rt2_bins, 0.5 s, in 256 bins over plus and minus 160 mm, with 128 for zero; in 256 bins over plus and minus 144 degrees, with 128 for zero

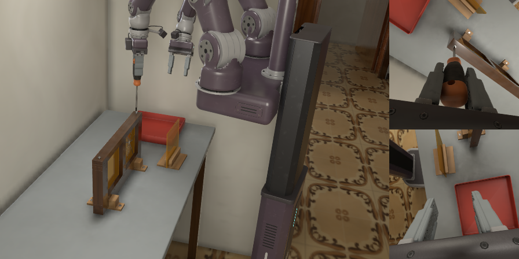R 390 -271 312, -8 42 -90, 98 19 0, 54. L 442 -34 376, 1 0 -100, -61 79 0, 33. Base. Camera -326 1354 928, 32 -84 -44, -92 -39 8

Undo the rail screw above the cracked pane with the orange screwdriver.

0 128 128 128 128 128 128 107 127 129 128 128 128 72 255 128 128 128
